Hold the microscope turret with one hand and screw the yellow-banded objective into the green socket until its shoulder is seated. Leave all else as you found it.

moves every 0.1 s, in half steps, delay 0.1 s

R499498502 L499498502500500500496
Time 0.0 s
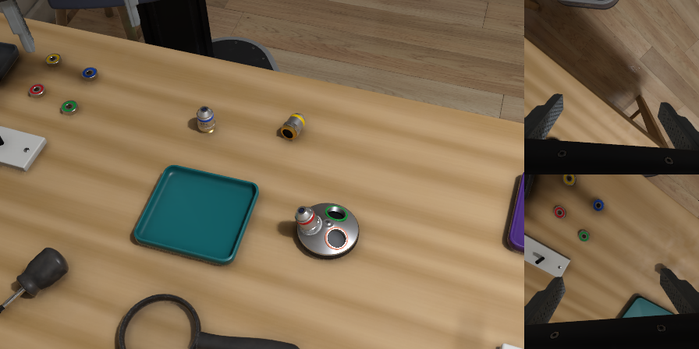C554 R442619388500600500595500531110e391540443 L528601420500600500595500531110e525535498

R510502494504510495500 L493508490496504501500
R526510482510526488497 L481522472490510506487
R548520462517550478500 L465544447483520510500
R570526443525570470494 L452562426473528513483
R581530425533584465500 L443574414463534514500
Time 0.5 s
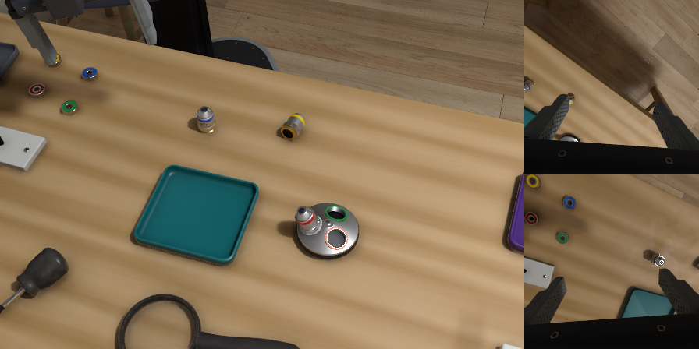C554 R448622384509599506599490511107e393543438 L524606413496600493597505523097e525536495

R581530417535586464500 L444576412457538513485
R579528410535586464500 L445580416449544511500
R577528403537584465495 L446584418441548510484
R574528398541584464500 L455582431434548506500
R569528395544584462500 L467576447431546503493
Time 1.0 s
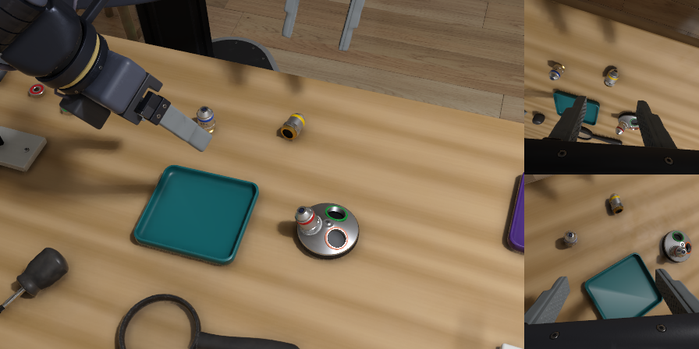C554 R472631358553584513563472427099e402562419 L508630388473585456595517475056e531542485

R564526397546580463500 L480556469438536499500
R557522406544570462497 L493530488453522497500
R545516427536556467500 L497512497471514498500
R524508459522534479500
R512500480510516488500 L497500503496500501500
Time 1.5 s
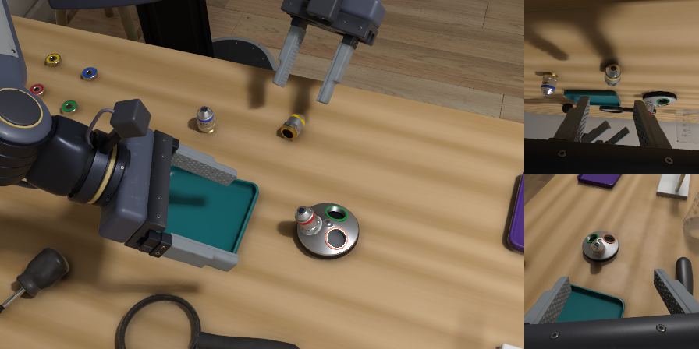C554 R486637334580560500501498400096e410587406 L504641382460562433586500449050e553561482

R504498495502506494500 L497500503
R500498500 L499500502500500500500
hold
L499498502500500500497
L499508498
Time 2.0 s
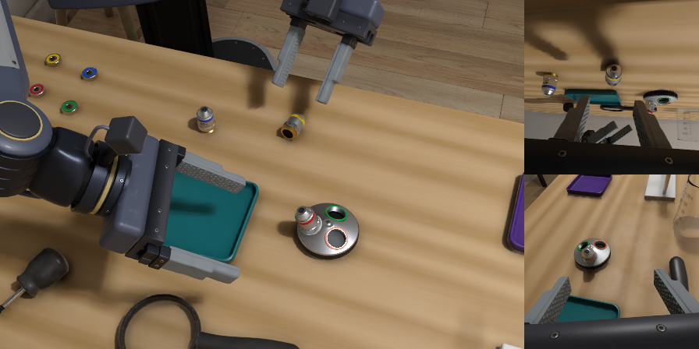C554 R487637332582557497497500400096e410590406 L504641382460561432586500449050e554562482

L494524492500498500493
L493540490
L492548492500498500500
L495540495500496500500
L499522498
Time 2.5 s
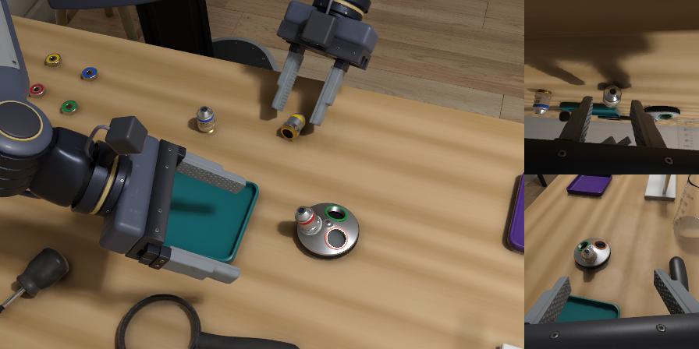C554 R487637332582557497497500400096e410590406 L503650380461562432587500450043e555567477

L499508502
hold
hold
L500498500500500500466
hold
hold
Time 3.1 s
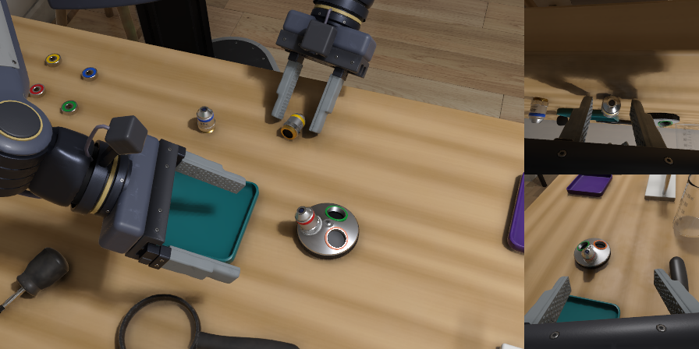C554 R487637332582557497497500400096e410590406 L503652379461562431587500451043e555568475

hold
hold
hold
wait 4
L499498504
L499496504
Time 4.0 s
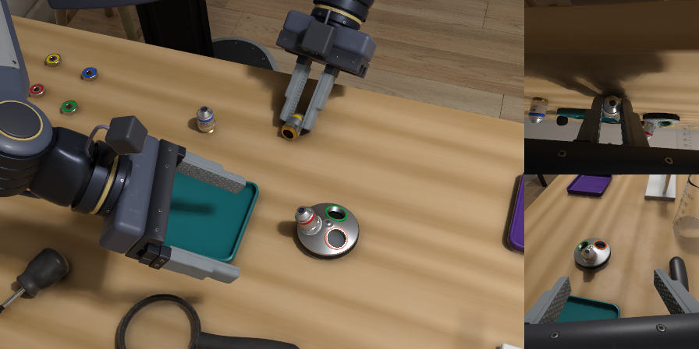C554 R487637332582557497497500400096e410590406 L503652379461562431587500451019e555568475

hold
hold
hold
L498494501
L498488501
L499486502505498505500
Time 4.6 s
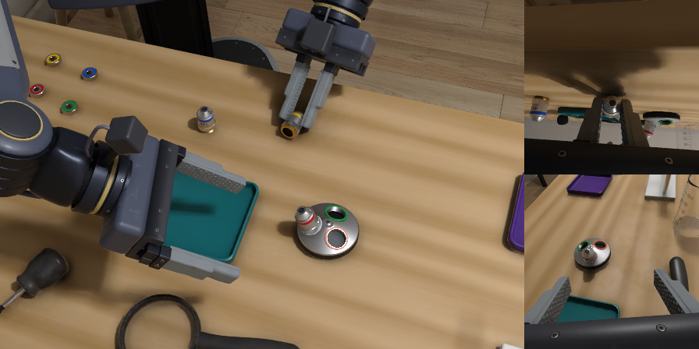C554 R487637332582557497497500400096e410590406 L503651379461562431587500451019e555568475

L499484502513492514500
L500482500532478534500
L498482501552466552500
L499484502563456557500
L499486502571452559500
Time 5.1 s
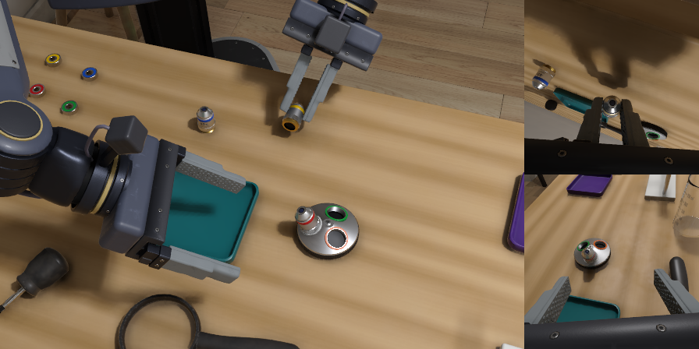C554 R487637332582557497497500400096e410590406 L503647379454568442589538474019e552564475

L498490501572450553500
L498492499575448550500
L498494501577446542500
L498496501580444539500
L498498501582442533500e466524451
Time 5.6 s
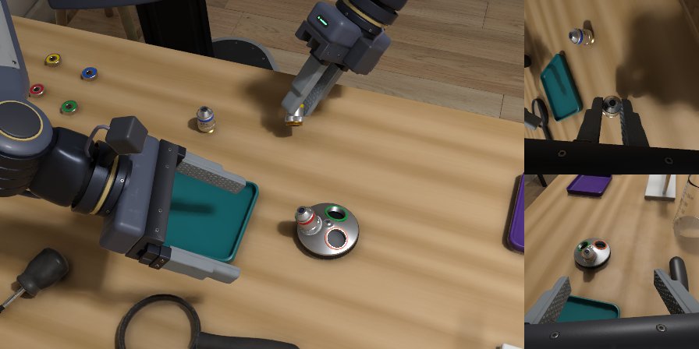C554 R487637332582557497497500400096e410590406 L503645379443576469556564553019e540560467

L499502502584442528500
L499504502584444519500
L498508501583446515500
L498514501560460508500
L499518502530480504500
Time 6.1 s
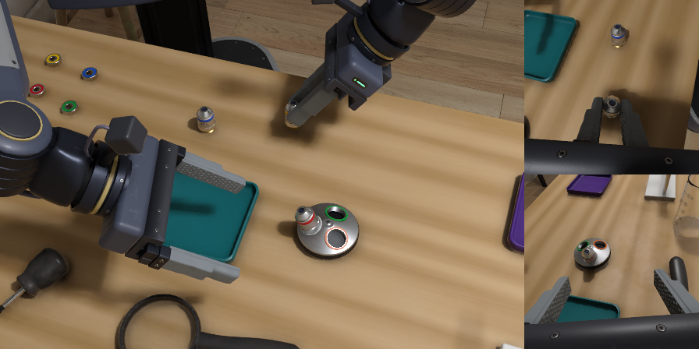C554 R487637332582557497497500400096e410590406 L502646379437577494508514599019e530569454

L499514502512492503500
L499510502
hold
L499498502500500500517
L499498502
hold
